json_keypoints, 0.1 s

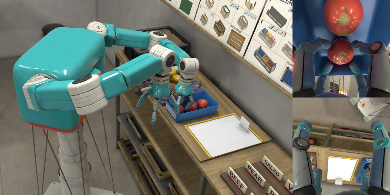R 450 -177 285, 0 0 -100, 0 100 0, 126, tips 0 -73 123, 72 0 123, 0 72 123, -72 0 123. L 496 177 64, -9 -11 -99, 99 -16 -7, 54, tips 0 33 123, 34 0 123, 0 -34 123, -34 0 123. Base. Camera 605 -1138 1011, -17 80 -57, 97 23 4
{"right": {"points": [450.0, -177.4, 404.6, 449.7, -250.4, 284.5, 449.7, -104.3, 284.6], "thumb": [0.0, -72.6, 123.2], "index": [72.4, 0.0, 123.3], "middle": [0.0, 72.4, 123.3], "ring": [-72.4, 0.0, 123.3]}, "left": {"points": [506.6, 190.4, 182.4, 532.5, 171.1, 61.0, 459.5, 182.6, 66.2], "thumb": [0.0, 33.5, 122.6], "index": [34.4, 0.0, 122.9], "middle": [0.0, -34.0, 122.9], "ring": [-33.8, 0.0, 122.6]}, "base": [0.0, 0.0, 0.000]}

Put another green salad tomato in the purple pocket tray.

{"right": {"points": [449.6, -177.4, 404.8, 449.4, -250.4, 284.7, 449.4, -104.3, 284.8], "middle": [0.0, 72.3, 123.3]}, "left": {"points": [503.4, 198.2, 216.9, 540.9, 177.1, 94.7, 444.7, 192.3, 101.6], "thumb": [0.0, 46.5, 122.6], "index": [46.4, 0.0, 122.9], "middle": [0.0, -46.0, 122.9], "ring": [-45.9, 0.0, 122.6]}}
